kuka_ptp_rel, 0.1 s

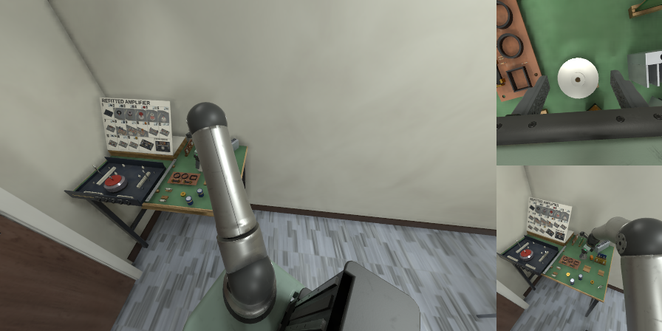R joints 31 44 -4 87 26 41 108, 597 -299 56, 30 11 -95, 35 -94 0, 81. Torso joints 474. Camera -18 85 687, 43 -57 -70, -80 -60 0

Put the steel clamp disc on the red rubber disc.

PTP_REL {A1 -0.02, A2 0.26, A3 0.03, A4 0.19, A5 0.18, A6 -0.48, A7 0.01}
